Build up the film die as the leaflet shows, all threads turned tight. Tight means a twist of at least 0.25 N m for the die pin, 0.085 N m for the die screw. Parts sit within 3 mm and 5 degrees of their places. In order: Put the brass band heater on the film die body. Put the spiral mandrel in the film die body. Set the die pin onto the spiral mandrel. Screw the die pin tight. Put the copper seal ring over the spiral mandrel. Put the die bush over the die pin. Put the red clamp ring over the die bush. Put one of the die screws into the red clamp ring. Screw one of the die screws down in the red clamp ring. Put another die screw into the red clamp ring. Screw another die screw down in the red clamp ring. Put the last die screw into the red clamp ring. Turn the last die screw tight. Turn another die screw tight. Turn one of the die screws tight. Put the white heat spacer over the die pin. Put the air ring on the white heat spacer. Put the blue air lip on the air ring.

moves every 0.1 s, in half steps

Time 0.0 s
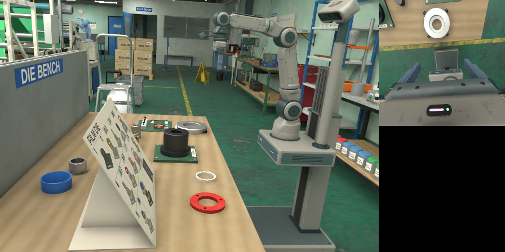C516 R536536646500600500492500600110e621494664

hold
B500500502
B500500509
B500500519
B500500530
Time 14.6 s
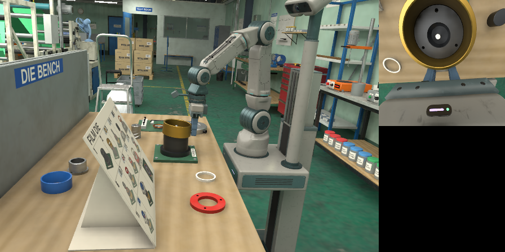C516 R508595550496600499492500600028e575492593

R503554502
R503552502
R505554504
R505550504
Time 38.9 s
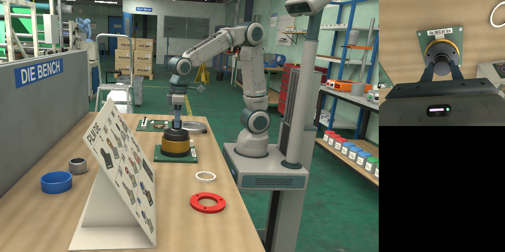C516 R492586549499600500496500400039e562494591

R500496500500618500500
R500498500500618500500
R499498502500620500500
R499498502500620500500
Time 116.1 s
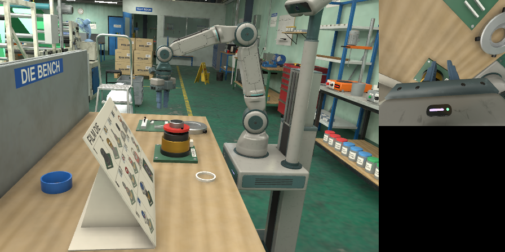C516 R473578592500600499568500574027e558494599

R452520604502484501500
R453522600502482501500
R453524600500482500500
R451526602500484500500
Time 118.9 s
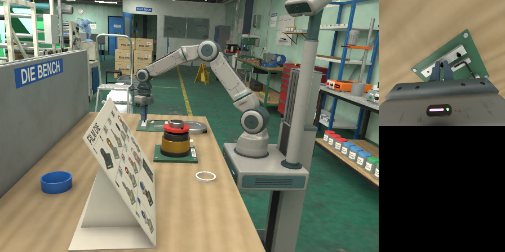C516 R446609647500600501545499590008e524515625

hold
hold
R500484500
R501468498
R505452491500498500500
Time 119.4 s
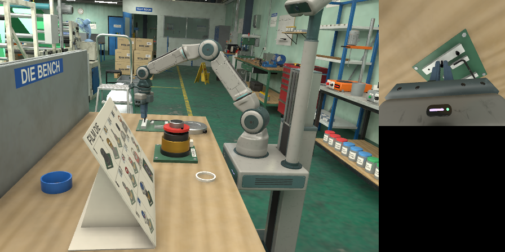C516 R447605647500600501545499590008e525514625

R508446481500496500500
R514440455500494500500
R522438429498492499500
R529442411498488499500
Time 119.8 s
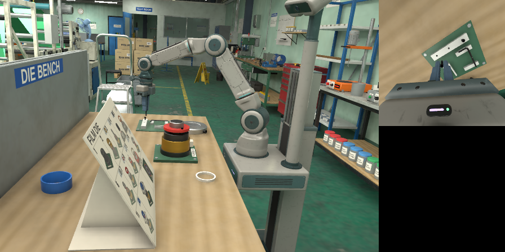C516 R450592636500600501540499592008e531509620

R532450406500486500500
R534456405500484500500
R533458402500484500500
R533462402498484499500
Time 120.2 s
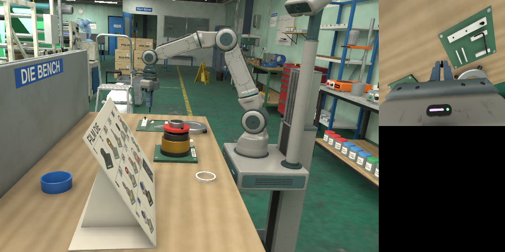C516 R457583616500600501529499596008e541501611

R535464400498484499500
R535466400500482500500
R535468400500482500500
R536470399500482500500
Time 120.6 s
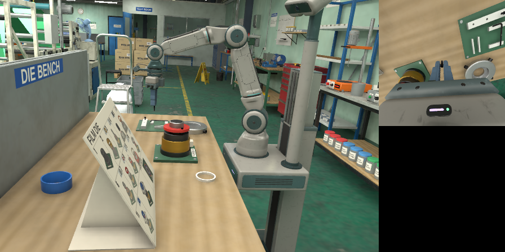C516 R464576596500600501517499599008e549497604

R534472397500482500500
R535474396500482500500
R534478397498484499500
R536480399498484499500
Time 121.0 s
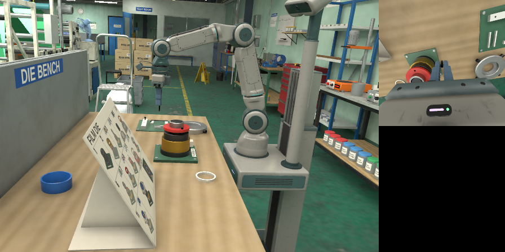C516 R472571574500600501505500600008e554495598

R534484397500486500500
R535492396500486500500
R533502402500488500500
R526516424498492499500
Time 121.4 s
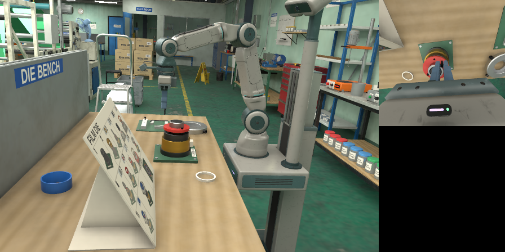C516 R479570553499600501496499600008e556495594

R518530448498494499500
R508536473
R502534491
R500522500
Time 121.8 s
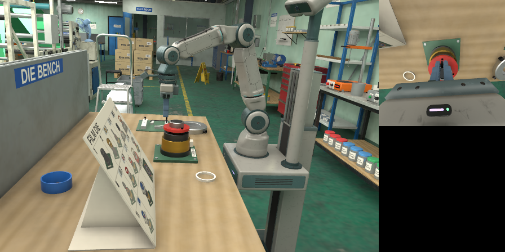C516 R480577548500600500494500600008e553496592

hold
hold
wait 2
R500504500
R500510500497500500500
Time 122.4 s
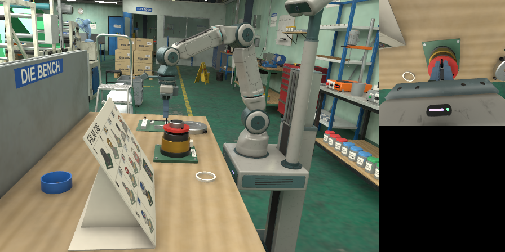C516 R480578549500600500494500600008e553496592

R500518500
R502524501e489502507
R500528500
R499524502
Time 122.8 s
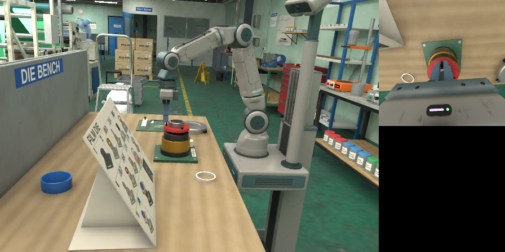C516 R480582549500600499494501600008e551496593

R500518500
R500510500
hold
hold
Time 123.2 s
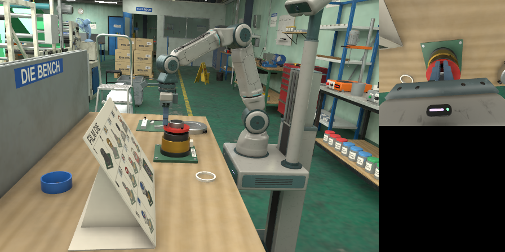C516 R480585548500600499494501600008e550497593

R500500500500500500510
R500500500500500500505
hold
hold
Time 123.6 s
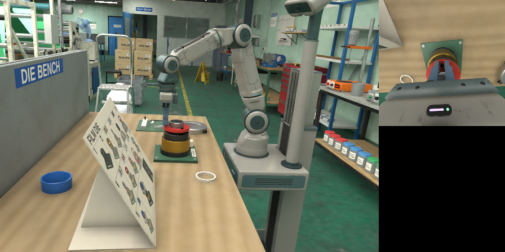C516 R480585548500600499494501600013e550497593

R504502505
R509506515503500500500
R503506515
R486504512
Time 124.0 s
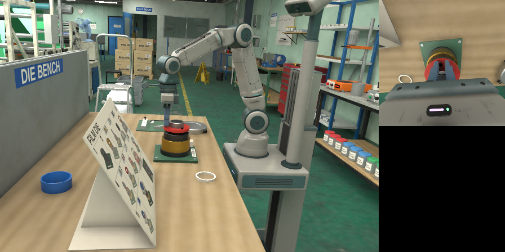C516 R481585549500600500493500600015e551496593

R478502503
R482502484
R500500480
R521500486
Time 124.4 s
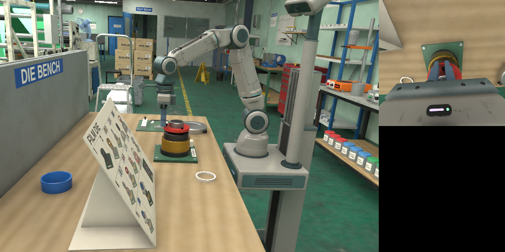C516 R478586548500600501494499600014e548498593

R527500501
R522498517
R498498522
R478500516
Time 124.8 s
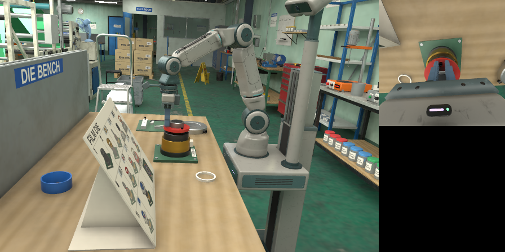C516 R482586549500600500493500600015e552496593

R473500502
R482500484
R502500478
R522500484
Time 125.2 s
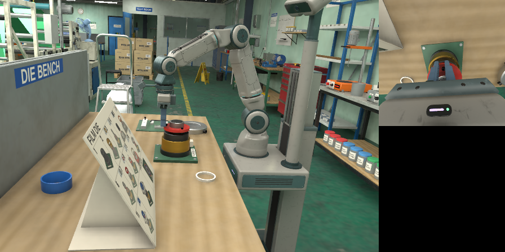C516 R478586548500600501494499600015e548498593

R528500499
R522500517
R500498523
R478500516
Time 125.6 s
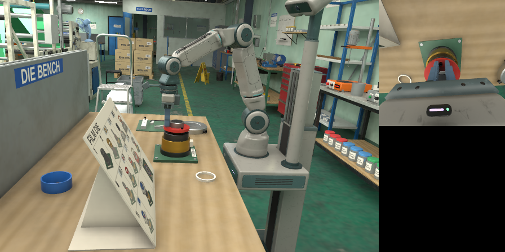C516 R482586549500600500493500600015e552496593

R474500500
R482500484
R500500480
R521500486
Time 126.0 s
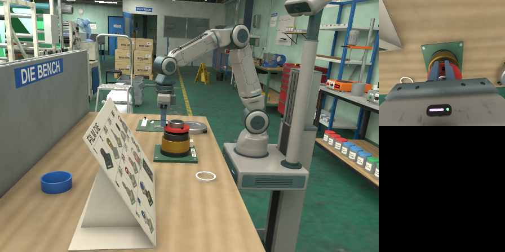C516 R478586548500600501494499600014e548498592

R527500501
R521498516
R498498522
R479500517
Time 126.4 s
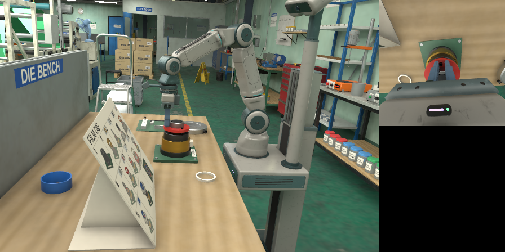C516 R482586549500600500493500600015e552496593

R474500500
R482500484
R500500480
R521500486
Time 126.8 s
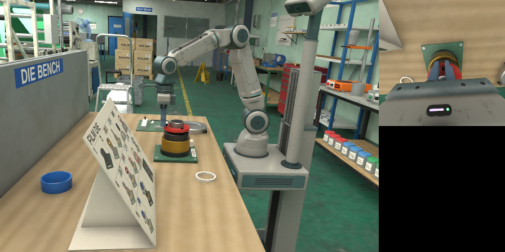C516 R478586548500600501494499600014e548497592

R528500499
R523500516
R498500522
R478500516
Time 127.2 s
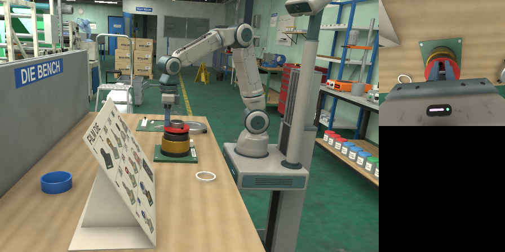C516 R482586549500600500493500600015e552496593

R473500502
R481500485
R502500478
R522500484
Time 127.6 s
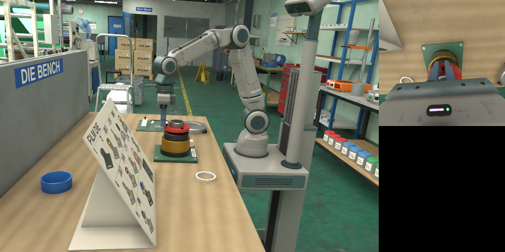C516 R478586547500600501494499600015e548497592

R530500501
R523500516
R498500522
R478500516
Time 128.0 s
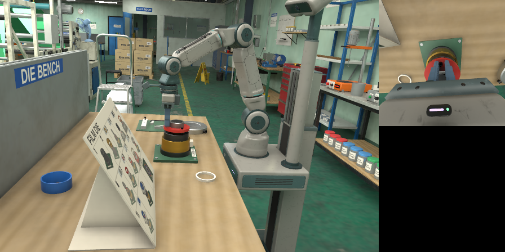C516 R482586549500600500493500600015e552496593

R473500502
R484500485
R502500478
R519500485
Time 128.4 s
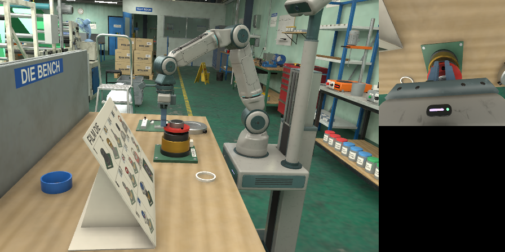C516 R479586548500600501494499600015e548497592

R526500500
R521500516
R500500523
R479500517
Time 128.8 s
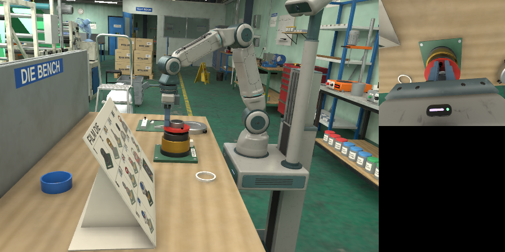C516 R482586549500600500493500600015e552496593

R474498500
R481500485
R500500480
R522500484
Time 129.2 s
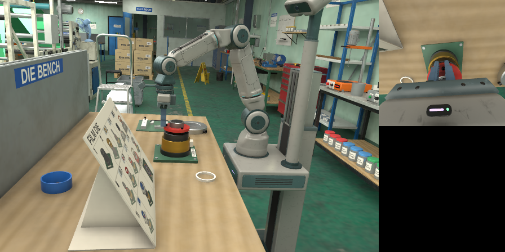C516 R478586548500600501494499600015e548497592

R527500501
R522498517
R498500522
R478500516
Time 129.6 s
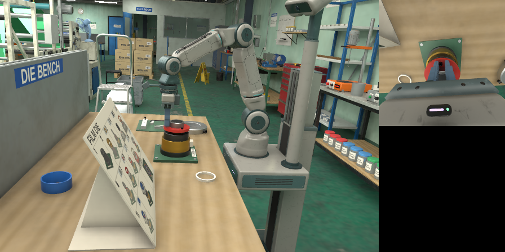C516 R482586549500600500493500600015e552496593

R473500502
R482500484
R502500478
R522500484
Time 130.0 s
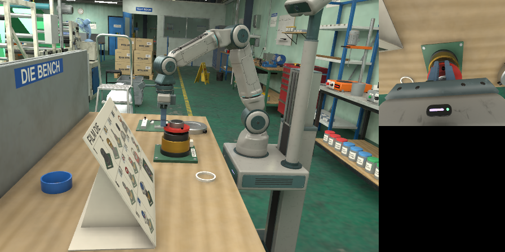C516 R478586548500600501494499600015e548497592

R527500501
R522500517
R498500522
R478500516
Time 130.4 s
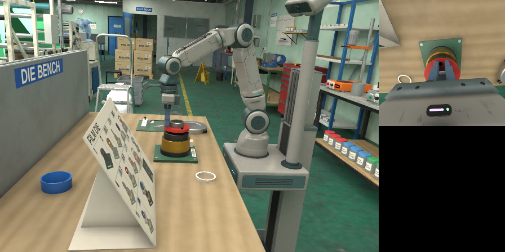C516 R482586549500600500493500600015e552496593

R473500502
R482500484e474510500
R502500478
R521500486
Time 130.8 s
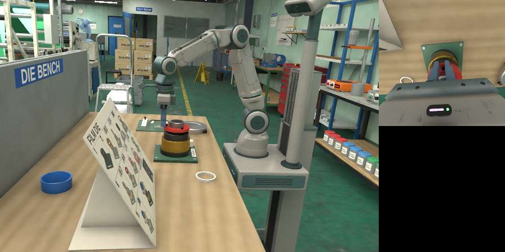C516 R478586548500600501494499600014e548498593

R525500497
R513498503
R496498505
hold
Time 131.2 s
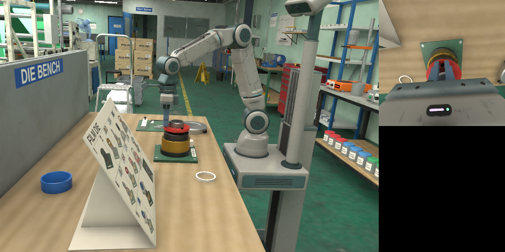C516 R481586548500600501494499600013e550497593

hold
R500500503
hold
R502500507
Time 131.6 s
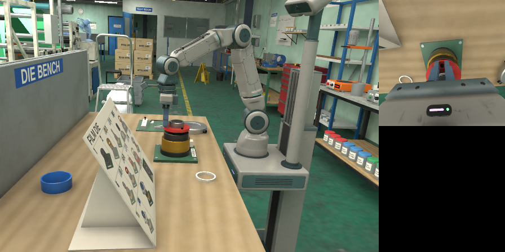C516 R480586548500600500494500600013e550497593

R509500515
R503500515
R486500512
R476500502
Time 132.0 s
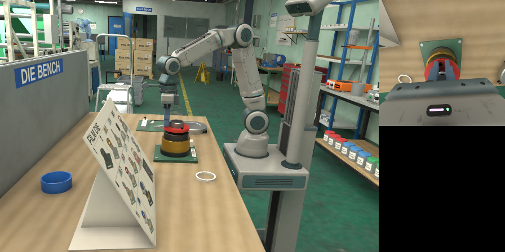C516 R481586549500600500493500600015e551497593

R481500485
R503500480
R522500484
R528500499
